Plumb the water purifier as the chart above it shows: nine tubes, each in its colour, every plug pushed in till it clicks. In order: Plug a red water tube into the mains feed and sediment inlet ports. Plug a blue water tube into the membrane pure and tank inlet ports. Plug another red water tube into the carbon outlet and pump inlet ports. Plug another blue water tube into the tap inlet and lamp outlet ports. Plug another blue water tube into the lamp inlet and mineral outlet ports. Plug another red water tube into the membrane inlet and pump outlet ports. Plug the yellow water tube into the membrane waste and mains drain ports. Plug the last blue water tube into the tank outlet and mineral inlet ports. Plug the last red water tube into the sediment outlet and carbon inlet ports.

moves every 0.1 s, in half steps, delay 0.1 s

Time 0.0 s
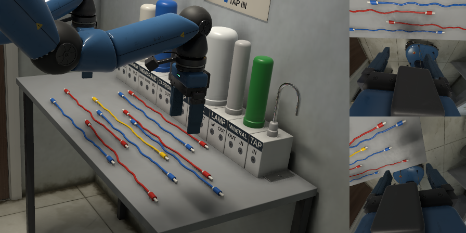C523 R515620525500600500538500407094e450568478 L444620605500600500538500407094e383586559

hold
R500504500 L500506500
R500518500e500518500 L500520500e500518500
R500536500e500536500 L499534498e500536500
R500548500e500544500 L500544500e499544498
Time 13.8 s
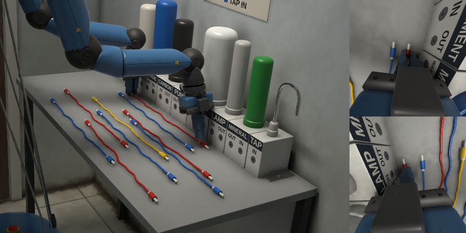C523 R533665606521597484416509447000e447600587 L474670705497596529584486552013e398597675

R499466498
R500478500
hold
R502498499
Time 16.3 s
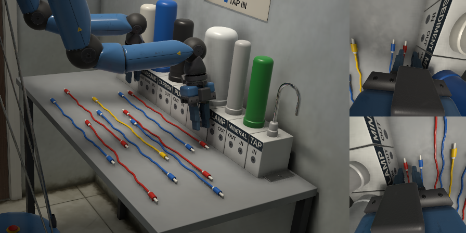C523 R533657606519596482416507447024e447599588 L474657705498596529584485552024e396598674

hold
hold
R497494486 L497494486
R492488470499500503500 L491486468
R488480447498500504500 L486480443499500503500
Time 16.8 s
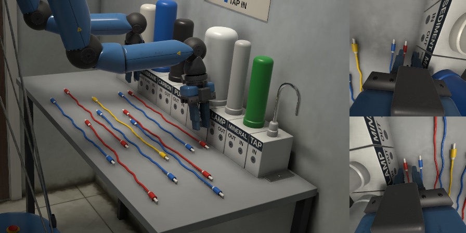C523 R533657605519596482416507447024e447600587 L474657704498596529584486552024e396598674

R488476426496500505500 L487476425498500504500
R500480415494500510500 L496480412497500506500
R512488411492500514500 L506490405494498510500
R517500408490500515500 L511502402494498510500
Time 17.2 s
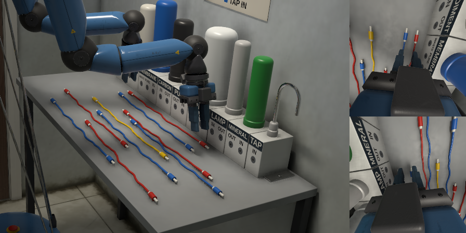C523 R531652590515597479415501447024e445600583 L472652689496596528584488552024e395599670

R517510408488500516500 L511510402493500508500
R512516411490500515500 L507518407493500508500
R505520419493500511500 L499524413495498507500
R502516439495500507500 L498520435
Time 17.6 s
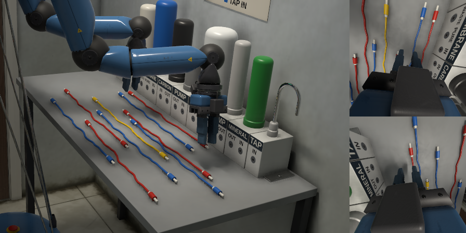C523 R535654570503596472416488447024e453598580 L474654667489596524585497553024e401596664

R501512461 L497514458497500502500
R501504481 L501508481
hold
hold
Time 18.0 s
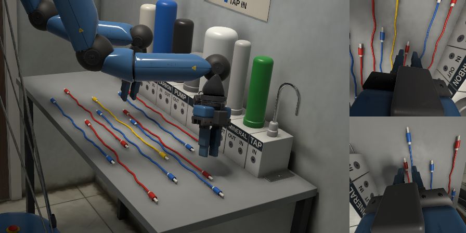C523 R535657560500596470417484447024e455597578 L474658657486597522584499554024e404594661

L498500501
hold
hold
hold
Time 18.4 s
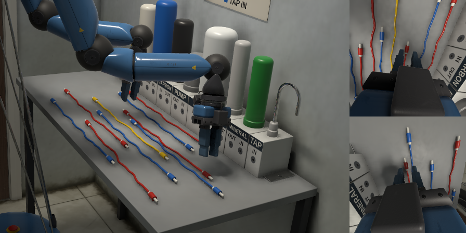C523 R535657561500595470417484447024e455597578 L474658657486597522584500554024e404594661

L499500498
hold
hold
R500514500 L500512500
R499528498 L500526500
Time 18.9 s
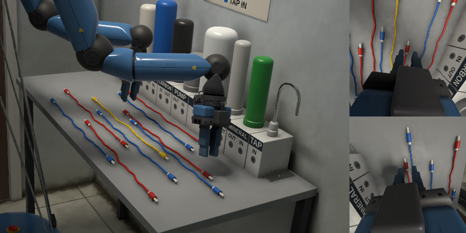C523 R535657561500595470417484447024e455597578 L474658657487597522584500554024e404594661

R499542498 L499542498
R499550498 L499550498500502500500
R498544501 L500544500
R498534501500500500476 L500532500499500498476
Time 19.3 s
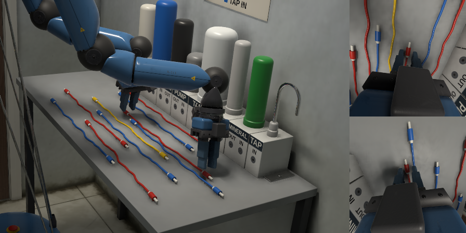C523 R535667560500595470417483447024e456597578 L474668657486597522585500553024e405594660

R500520500 L500518500
L500508500500500500500
R500500500 L500502500
hold
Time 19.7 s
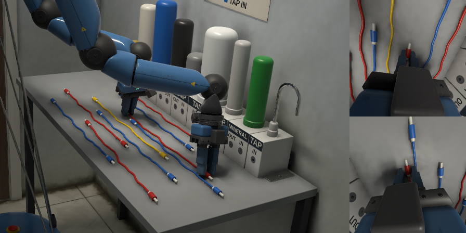C523 R535671560500595470417484447020e457596578 L474671657486597522585500553013e406593660

hold
hold
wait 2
R497480499500498500500 L499480498500502500500
R494456501500494500500 L496456498500506500500
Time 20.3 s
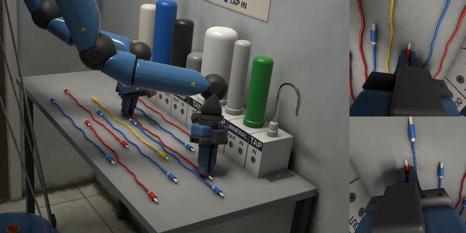C523 R535671560500595470417484447012e457596578 L474671657487597522585500553012e406593660

R486436515500486500500 L491436508500514500500
R476428534501476497500 L485426522500524500500
R467436560502464496500 L479434544500536500500
R460448580503456498500 L474448563502546499500
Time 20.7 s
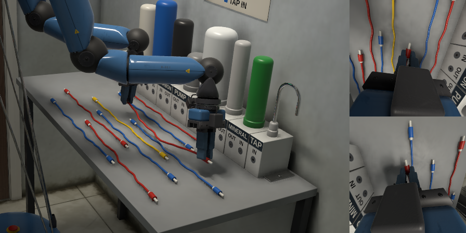C523 R532658564505596471423485439012e450599578 L472659658490597523590499544013e400596662

R457458591503450498500 L471458571503552501500
R456462594505450497500 L472462573501552502500
R451470597506454499500 L471468571500546500500
R446480600506460499500 L467478572502540499500
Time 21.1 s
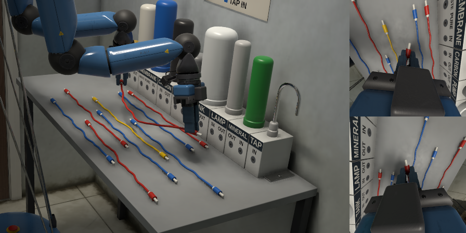C523 R523648583517596477449489415012e436603580 L466649673499597525600499508012e388601667

R442488604506464499500 L463486572502536499500
R439492608506466499500 L463492572501534497500
R439494611507466501500 L463494572501532497500
R439496611507466501500 L463494572501532497500
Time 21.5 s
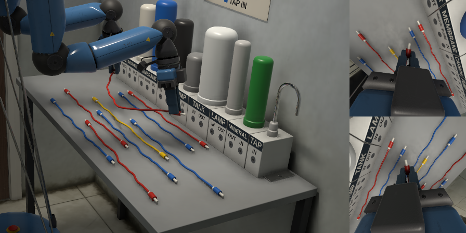C523 R510644605523596486474492404012e426603579 L458645689508597524598497479012e375603670

R438496609507468501500 L463492572501532497500
R438496609507468501500 L463492569499532498500
R439496611510470501500 L468496562498532497500
R440500612513472502500 L476500551497528495500
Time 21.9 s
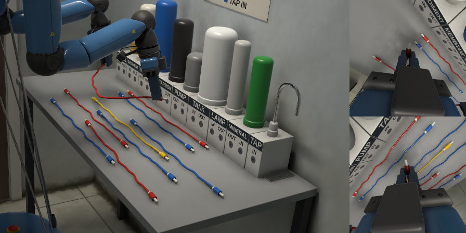C523 R497643628525597496499497400012e423604579 L450643704515597520590495456012e366604669

R441504614515474503500 L486504540496526493500
R442508616516476505500 L493506532492524491500
R442510618517476506500 L495508528490522490500
R442510618517476506500 L494508526490522490500
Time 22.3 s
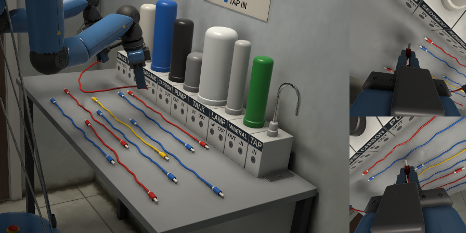C523 R483644653523597510518506402012e425603582 L446644714524596512578488439012e363604668

R442510616517476506500 L494508526491522492500
R439508615518476508500 L494508526491524492500
R440508617518476508500 L494508526490524490500
R442508616519478505500 L494508526490522490500
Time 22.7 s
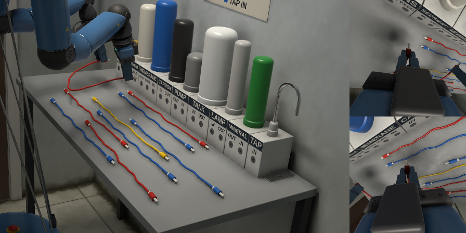C523 R470646678516595526535519408012e428602591 L444646720533595500565477427012e365604669

R446514616517480506500 L500512528491520492500
R454522613517482506500 L505520529491516492500
R471536611516488507500 L518536531489510493500
R488548605513494506500 L530548533489506493500
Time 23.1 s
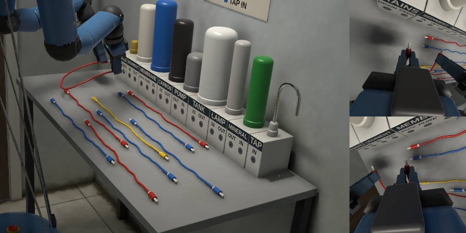C523 R459649702507592539547532418012e430599604 L444649726539591487551467420012e369603674

R502548589512498505500 L537550532492502493500
R512542569509500504500 L536542528495500496500
R516528541 L528526521
R514514517 L518512511
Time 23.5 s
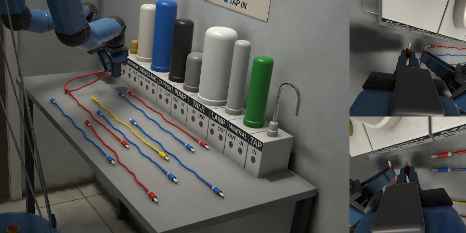C523 R458659722502589546548540422012e435592619 L452660733542588479547459422012e376602683

R507504505 L508504502
R503500501 L502500499
hold
hold
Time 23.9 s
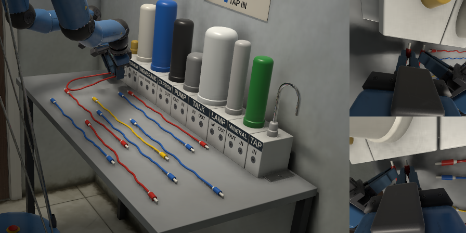C523 R460661724502588547548540422012e436590623 L454662734542588480547460422012e378601685

hold
hold
hold
hold
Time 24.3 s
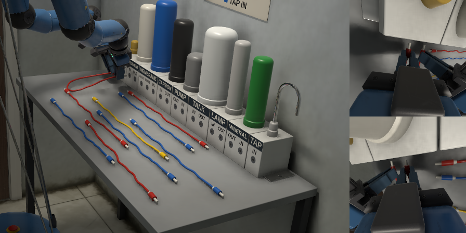C523 R461661724502588547548540422012e436590623 L454662735542588480547459422012e378601685

hold
hold
hold
R501500502 L501500502
R504500502 L505500504497500499500
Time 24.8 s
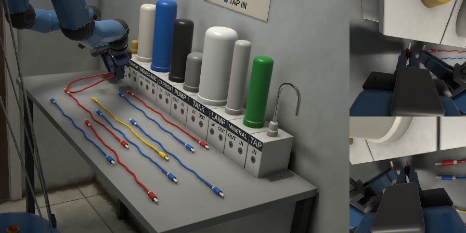C523 R461661724502588547548540422012e436590623 L454662735542588480547459422012e378601685

R507498505 L509500508497498499500
R511498507 L512500509
R514500508 L515498510
R516500507 L517500509
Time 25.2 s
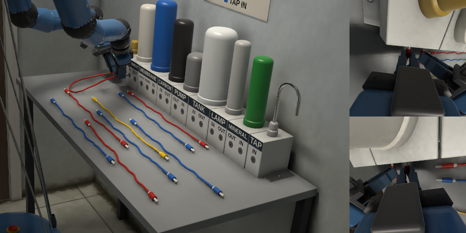C523 R462661726502588547548540422012e437589624 L456662736543588479547458422012e380600687

R517498509 L518500511
R518498511 L522498515
R521500513 L525500516
R524500514 L526500517
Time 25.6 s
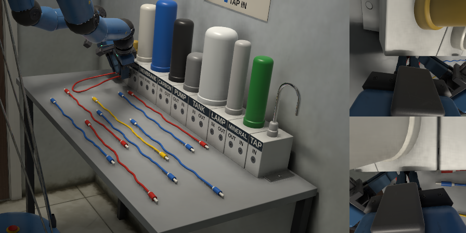C523 R465661727501589546548540422012e439586628 L459662738542588478547458422012e383599690

R522500515 L526500517
R522500515 L523500517
hold
R512500509 L516502512
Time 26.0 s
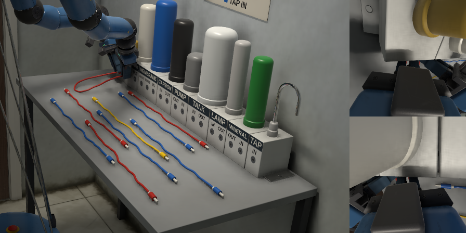C523 R466661728501589546548540422012e441584631 L460662738541588477547458423012e385598692

R506500506503502498500 L509502508
R501500502 L505502504
R497500499 L501502502
R496500498 L500502500
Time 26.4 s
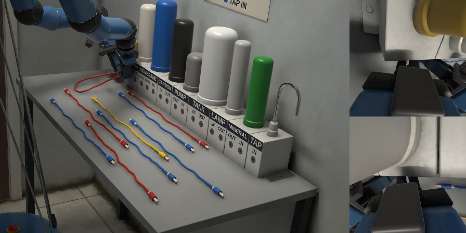C523 R466661728501588547548541422012e440585629 L460662738542588478547458422012e384599691

R496500498 L500502500
hold
hold
R496500498498500501514 L500500500502500499514
R496500498498500501509 L500500500500500500510
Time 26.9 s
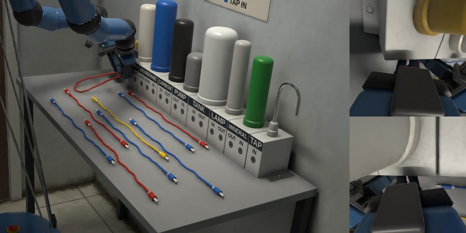C523 R466661728502588547547541422012e440586628 L460662738543588479547458422012e383599690

hold
hold
hold
hold
